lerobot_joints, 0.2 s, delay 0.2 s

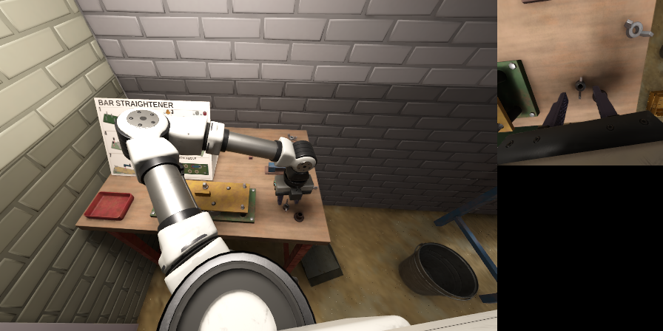R joints -32 101 103 129 89 73 -92, 556 -190 55, 0 0 -100, -7 -100 0, 47. Torso joints 641. Base. Camera 247 -10 629, 64 -9 -76, -13 -99 0
{"j1.pos": -31.6, "j2.pos": 101.0, "j3.pos": 102.9, "j4.pos": 129.3, "j5.pos": 89.3, "j6.pos": 73.0, "j7.pos": -92.3, "grip.pos": 43, "t1.pos": 640.8, "forward.pos": 0.0, "left.pos": 0.0, "turn_left.pos": 0.0}

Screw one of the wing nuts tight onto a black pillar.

{"j1.pos": -31.1, "j2.pos": 99.8, "j3.pos": 104.9, "j4.pos": 128.6, "j5.pos": 91.2, "j6.pos": 72.2, "j7.pos": -92.3, "grip.pos": 43, "t1.pos": 640.7, "forward.pos": 0.1, "left.pos": 0.1, "turn_left.pos": 0.0}
